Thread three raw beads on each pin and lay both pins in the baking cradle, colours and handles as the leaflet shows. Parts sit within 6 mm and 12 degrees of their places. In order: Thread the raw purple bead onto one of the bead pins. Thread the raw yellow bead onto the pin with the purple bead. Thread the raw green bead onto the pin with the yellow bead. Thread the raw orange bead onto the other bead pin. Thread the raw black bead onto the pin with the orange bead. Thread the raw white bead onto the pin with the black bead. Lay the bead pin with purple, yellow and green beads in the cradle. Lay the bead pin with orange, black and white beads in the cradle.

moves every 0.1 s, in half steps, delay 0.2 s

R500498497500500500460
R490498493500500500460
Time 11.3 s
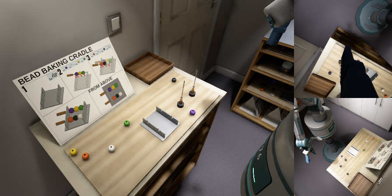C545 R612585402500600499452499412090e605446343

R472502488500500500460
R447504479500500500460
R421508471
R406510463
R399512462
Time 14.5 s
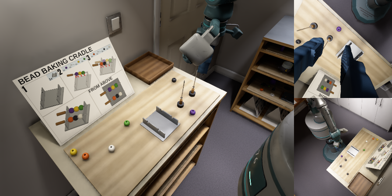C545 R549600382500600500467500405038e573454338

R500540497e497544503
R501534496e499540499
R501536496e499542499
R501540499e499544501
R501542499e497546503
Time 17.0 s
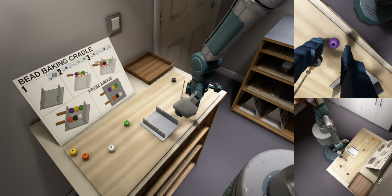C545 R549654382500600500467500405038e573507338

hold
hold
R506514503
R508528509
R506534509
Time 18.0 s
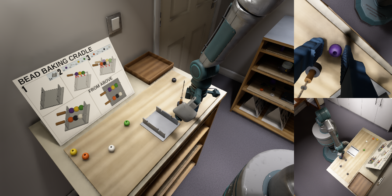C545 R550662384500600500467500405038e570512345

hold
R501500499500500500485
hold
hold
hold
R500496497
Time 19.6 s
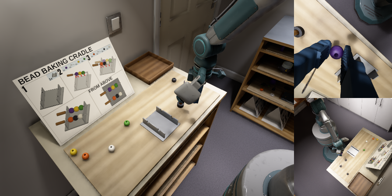C545 R549637385499600500467500406024e579501328

R458438540500518500500
R456458540500516500500
R464482532500510500500
R479500521500506500500
R491504508
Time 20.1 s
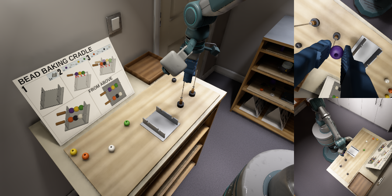C545 R540618395500600500454500411024e578500326

hold
hold
hold
R507512499
R510524499
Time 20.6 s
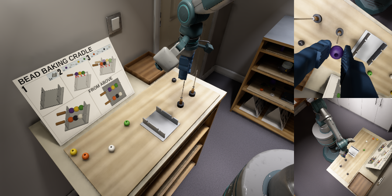C545 R537619398500600500452500412024e576502329

R510526499
R504522499
R501524496
R500530497
R500546497
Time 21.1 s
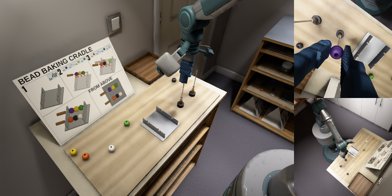C545 R538624398500600500452500412024e575503331

R501562499
R501574499
R500574497
R500558497
R500538497
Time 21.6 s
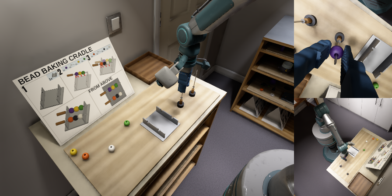C545 R538639399500600499452500412024e571508338

R501520496
R501510496501500501513
hold
R501498499
hold
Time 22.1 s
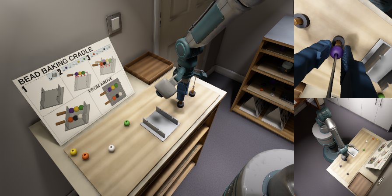C545 R538650398500600500452500412024e568512344

hold
hold
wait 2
R499480496
R499458493
R497430491
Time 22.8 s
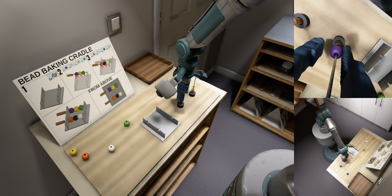C545 R538649398500600500452500412037e568512344

R494410491
R482400487
R468402478
R445420467
R427442454
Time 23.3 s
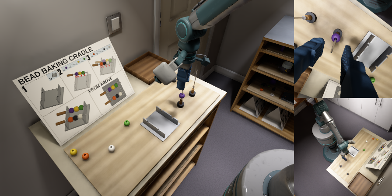C545 R535629396500600501452500412037e573505333

R412470446
R407490445
R406508444
R407518442
R409522444
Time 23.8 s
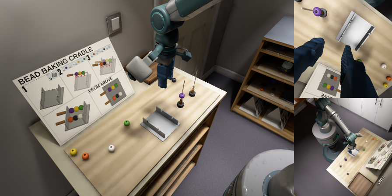C545 R513619385501600501452501412037e568502324

R407524445
R407526445
R407528445
R410528445
R410528445499500501500
